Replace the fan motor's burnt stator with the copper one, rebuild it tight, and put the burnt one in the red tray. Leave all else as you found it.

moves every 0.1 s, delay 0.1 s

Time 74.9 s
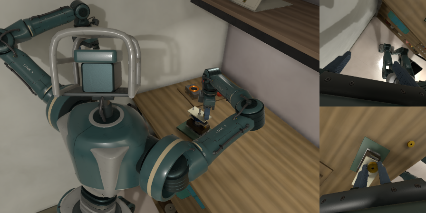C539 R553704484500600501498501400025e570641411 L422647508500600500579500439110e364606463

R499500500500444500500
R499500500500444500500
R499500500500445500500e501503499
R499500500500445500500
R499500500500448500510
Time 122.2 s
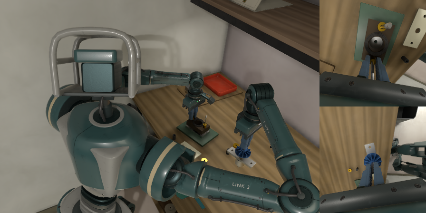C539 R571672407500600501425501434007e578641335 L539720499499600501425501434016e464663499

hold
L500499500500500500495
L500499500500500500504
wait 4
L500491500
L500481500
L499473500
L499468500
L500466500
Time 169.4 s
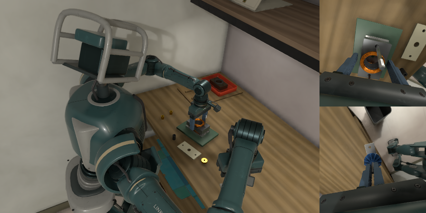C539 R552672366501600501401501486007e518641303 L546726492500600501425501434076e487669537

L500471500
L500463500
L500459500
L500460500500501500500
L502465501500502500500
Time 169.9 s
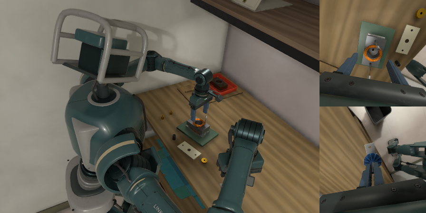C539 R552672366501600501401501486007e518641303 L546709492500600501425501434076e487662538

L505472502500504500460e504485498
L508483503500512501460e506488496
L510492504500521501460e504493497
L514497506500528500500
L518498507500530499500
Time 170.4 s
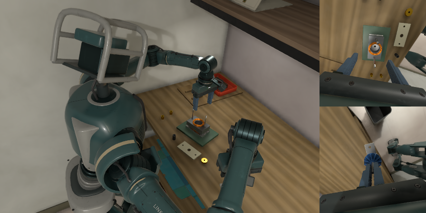C539 R552672366501600501401501486007e518640303 L549697493500600501417500444076e490656536

L516499506500525500464
L511499505500518500500
L505499503500510499500
hold
hold
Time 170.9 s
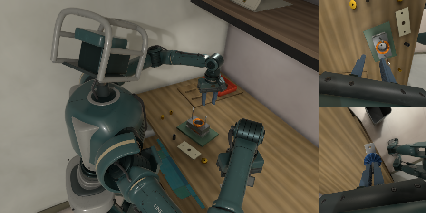C539 R552672366501600501401501486007e518640303 L556696496500600501401500486033e493655534

hold
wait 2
B500499503
B499496513
B497492527
B496487541
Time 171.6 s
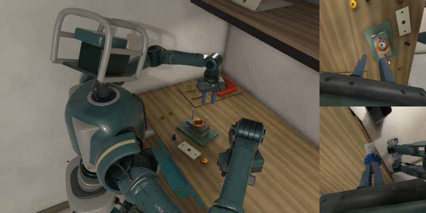C539 R553672367501600501401501484007e520640303 L555696497500600501401500484033e491655534

B495483552
B494480561
B494478568
B494476573
B494476575
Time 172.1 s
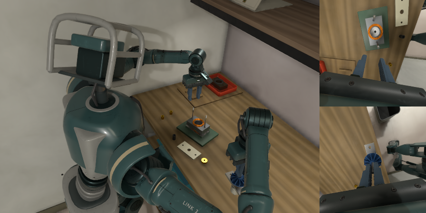C539 R562672380501600501406501465007e543640310 L538696507500600501406501465033e467655531

B494476573
B494478568
B494481560
B495484550
B497487539
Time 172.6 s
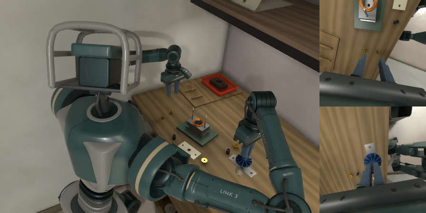C539 R570672399500600501419501441007e569640326 L513696515500600501419501441033e439655519

B498492526
L500500500500500501500 B499497512
hold
hold
hold
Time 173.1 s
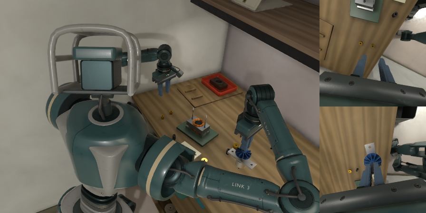C539 R571672405500600501424501435007e577640333 L504696516499600501424500435033e431655514

hold
hold
Re500504501 L499509500
L499521500
L498534501
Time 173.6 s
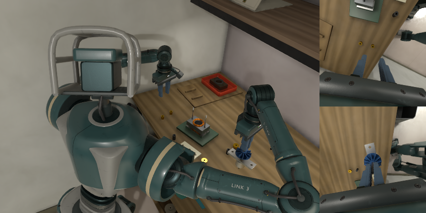C539 R571672405500600501424501435007e576641333 L504699516499600501424500435033e431656514

L498543502500499500500
L498549502
L498547501
L498536501
L499524500
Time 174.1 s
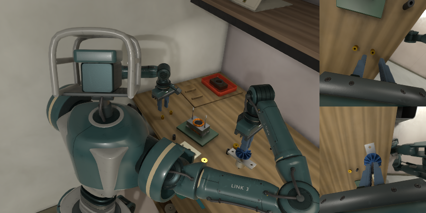C539 R571672405500600501424501435007e576641333 L503720517499600501425500434033e429667514

L499512500500499500500
hold
hold
hold
L500509500
L501518500e500504499
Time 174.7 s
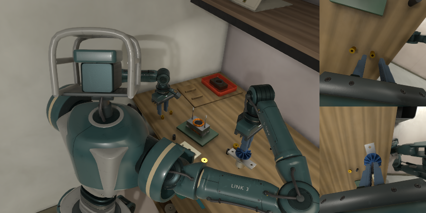C539 R571672405500600501424501435007e576641333 L503726517499600501425500434033e428670513

L500521500
L500517500500500499500
L500511500
hold
hold
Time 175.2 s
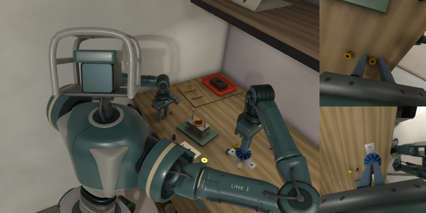C539 R571672405500600501424501435007e576641333 L503735517500600501425500434033e428674513

L500500500500500500479
hold
hold
hold
hold
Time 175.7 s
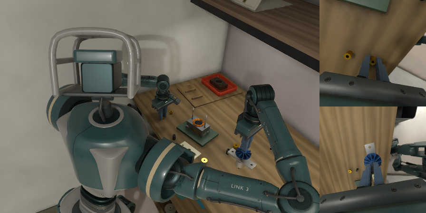C539 R571672405500600501424501435007e576641333 L503735517500600501425500434016e429674513

hold
L500499500500500500495
L500499500500500500504
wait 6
L500491500
L499481500
L499469500
L500461499
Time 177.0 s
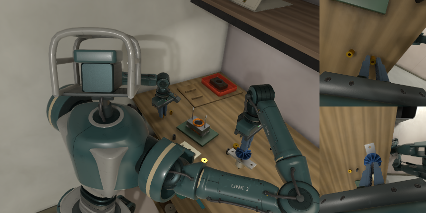C539 R571672405500600501424501435007e576641333 L503731517500600501425500434015e428672513

L500457500
L500456500
L501456499
L503457497e506478501
L510462493
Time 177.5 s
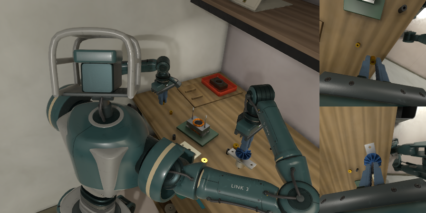C539 R571672405500600501424501435007e576641333 L503709517500600501425500433015e429663514

L519469487
L530481480
L539491474
L543497471
L544499471
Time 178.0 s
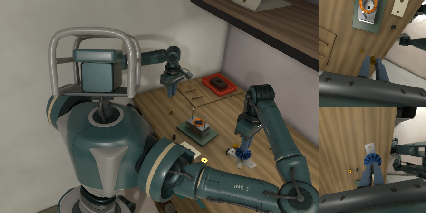C539 R571672405500600501424501435007e576641333 L516695508499600501425500433015e443655512

L544500471e543493478
L543500470
L543499470
L542500471
L536503476
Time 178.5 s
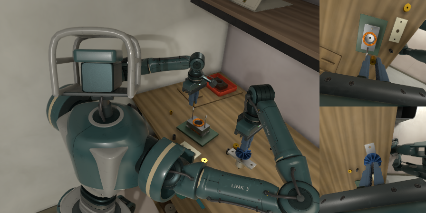C539 R571672405500600501424501435007e576641333 L540694492499600501425500433015e466653499

L527507482
L516512490
L507514496
L502510499
hold
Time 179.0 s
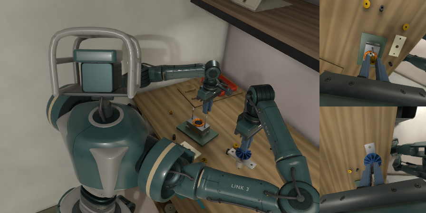C539 R571672405500600501424501435007e576641333 L553699484500600501425500434015e478654487

hold
hold
hold
L499502500
L499504501
L500506501
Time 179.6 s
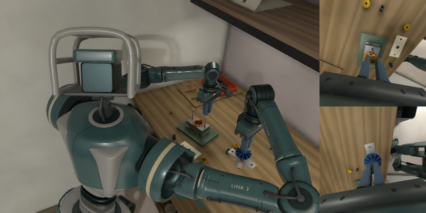C539 R571672405500600501424501435007e576641333 L552700484500600501425501433015e478655487

L500506500
L500506499
L500505500
L500505500
L500506500
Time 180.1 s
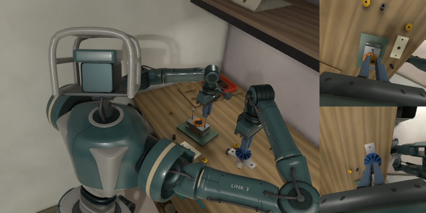C539 R571672405500600501424501435007e576641333 L553703484500600501425501433015e478656488

L500506500
L500505500
L500504500
hold
hold
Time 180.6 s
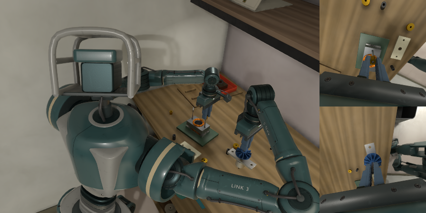C539 R571672405500600501424501435007e576641333 L553706484500600501425501433015e478658488

L499501500
L500506500
L500513500
L500520500e500507500
L500522500
L500519500
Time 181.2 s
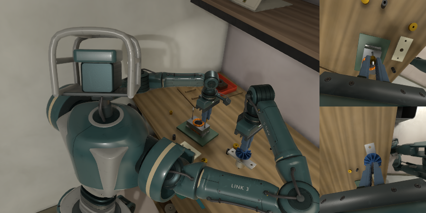C539 R571672405500600501424501435007e576641333 L553710484500600501425500434015e478660488

L500516500
L500512500
L500508500
L500504500
L500501500501500500517
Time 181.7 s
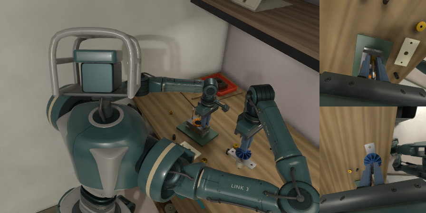C539 R571672405500600501424501435007e576641333 L553720484500600501425500434015e477664487

hold
hold
L499500500
hold
hold
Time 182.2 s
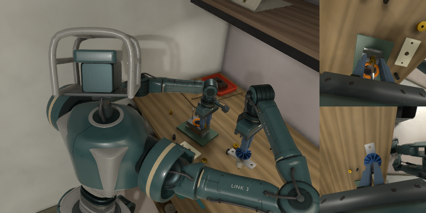C539 R571672405500600501424501435007e576641333 L553720484500600502425501434032e477664487

hold
L500491500
L500481500
L500469500
L500462500
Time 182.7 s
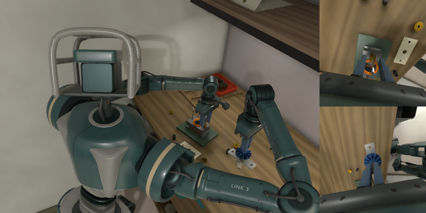C539 R571672405500600501424501435007e576641333 L552714484500600502425501434032e477663488

L498462502
L494468506
L486480515e487489514
L479491524e481493521
L472498533
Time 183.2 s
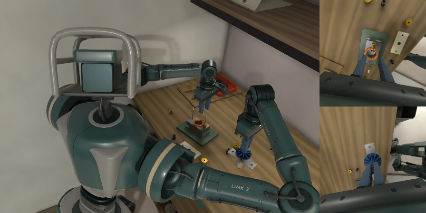C539 R571672405500600501424501435007e576641333 L548699489500600502425501433032e475654491

L467500538
L465500539
L465500539
L465501539
L465502539e467500518
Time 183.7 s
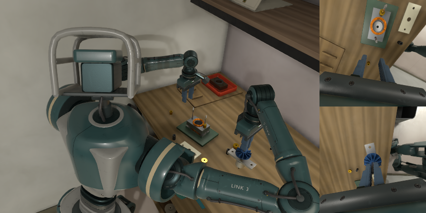C539 R571672405500600501424501435007e576641333 L530698509500600502425501433032e458655505

L468507537e470500514
L471515533
L478529524
L486540516
L494545508
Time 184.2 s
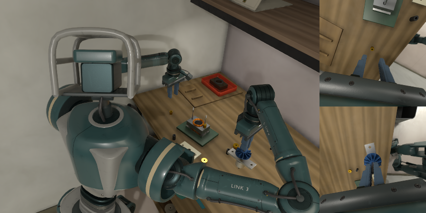C539 R571672405500600501424501435007e576641333 L515708526500600501425500434032e442659512

L498544503
L500535500
L501523499
L501511499
hold
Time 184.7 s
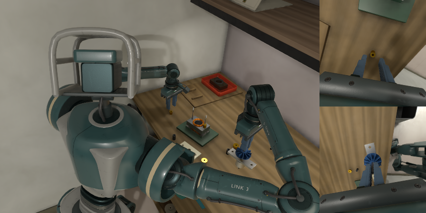C539 R571672405500600501424501435007e576641333 L515726527499600501425500434032e441668511

hold
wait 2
L500509500
L500518500
L500521500
L500518500
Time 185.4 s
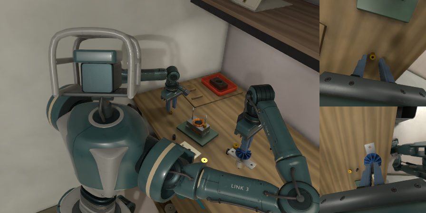C539 R571672405500600501424501435007e576641333 L515730527499600501425500434032e441671510

L500511500
hold
hold
L500500500500500500479
hold
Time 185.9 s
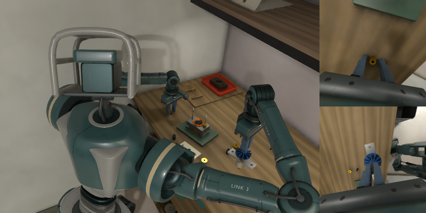C539 R571672405500600501424501435007e576641333 L515735527499600501425500434032e442673510

hold
hold
hold
hold
L500490500500501500495e500492502
L500480500499501500504
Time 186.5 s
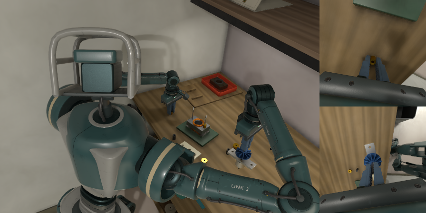C539 R571672405500600501424501435007e576641333 L515735527499600501425500434016e442673510

L500468500
L500461500
L499456500
L499456500
L501456498
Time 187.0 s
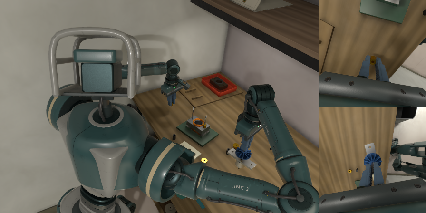C539 R571672405500600501424501435007e576641333 L515718527499600501425500434015e441665511

L503457496e505478500
L509462489e510478498
L516470482
L525482472
L532491464
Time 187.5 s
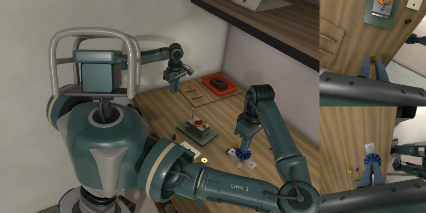C539 R571672405500600501424501435007e576641333 L518697522499600501425500434015e445654511

L534498460
L534500461
L529503468
L522507475
L513512485
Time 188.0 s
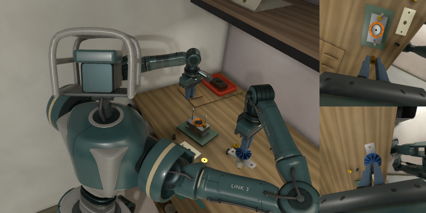C539 R571672405500600501424501435007e576641333 L536695503499600501425500434015e462653502

L505515494
L501510498
Le500498501
L500500500
hold
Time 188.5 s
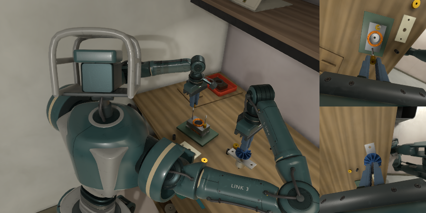C539 R571672405500600501424501435007e576641333 L539700499499600501425500434015e465656500

hold
L500502500
L500504500
L500506500
L500506500
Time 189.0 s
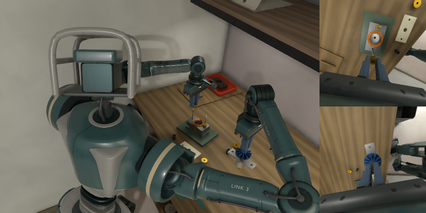C539 R571672405500600501424501435007e576641333 L539701499499600501425500434015e465656500

L500506500
L500506500
L500506500
L499505500
L499505500
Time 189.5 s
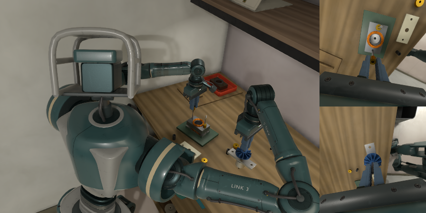C539 R571672405500600501424501435007e576641333 L539705499500600501425500434015e465658500

L500505500
L500504500
hold
hold
hold
L500506500
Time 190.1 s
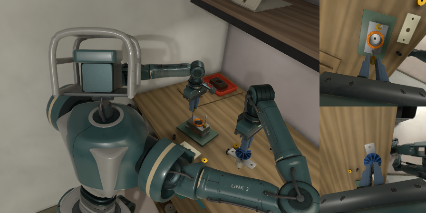C539 R571672405500600501424501435007e576641333 L539706499499600501425500434015e465659500

L500514500
L500520501
L500522501
L500520500
L500515499
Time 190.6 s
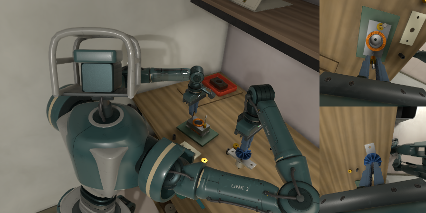C539 R571672405500600501424501435007e576641333 L539714499499600501425500434015e464663500

L500511500
L500508500
L500505500
L500502500501500500517
hold
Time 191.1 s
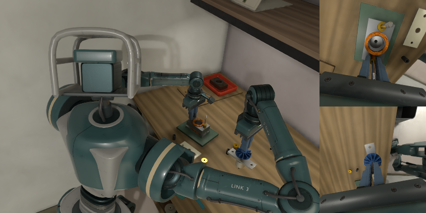C539 R571672405500600501424501435007e576641333 L539720499500600501425500434015e464666499

hold
hold
hold
hold
L499490500
L499479500
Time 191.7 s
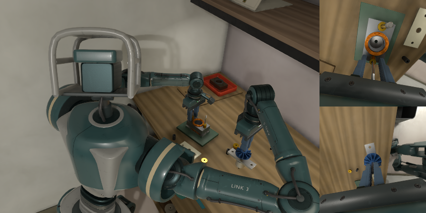C539 R571672405500600501424501435007e576641333 L539720499499600502425501434032e464666499

L500465500e501479502
L500456500
L496456500
L489463501
L475475503
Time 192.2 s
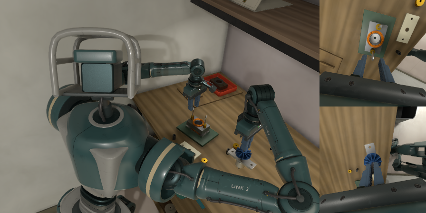C539 R571672405500600501424501435007e576641333 L539702499500600502425501434032e464656500

L462485504
L452492506
L448494506e451502522
Re500499501 L446495505e448493519
L445494505e446490515
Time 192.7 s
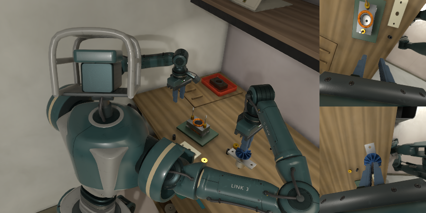C539 R571672405500600501424501435007e576641333 L518693501500600502425501434032e445655511

L445494506e448492510
L445495506
L445495505
L445494505
L445494506499500501500
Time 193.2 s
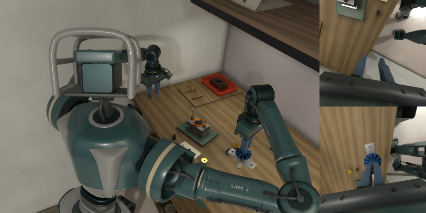C539 R571672405500600501424501435007e576641333 L489690504500600502425501434032e416652515

L446494506
L446495506
L446495506
L448495505
L452494505
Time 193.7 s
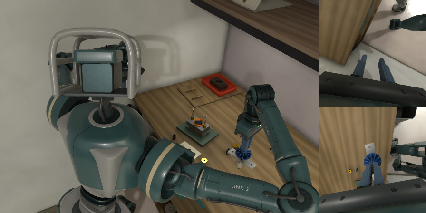C539 R571672405500600501424501435007e576641333 L462687507500600501425500434032e387653509

L463496504
L476497502
L488499501
hold
hold
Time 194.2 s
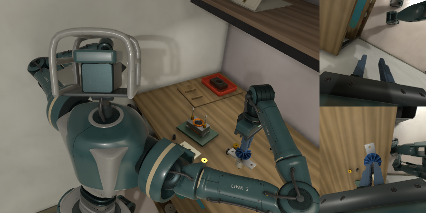C539 R571672405500600501424501435007e576641333 L442685508500600500425500434032e371653500

hold
hold
R496500509
R492502519
R486503532
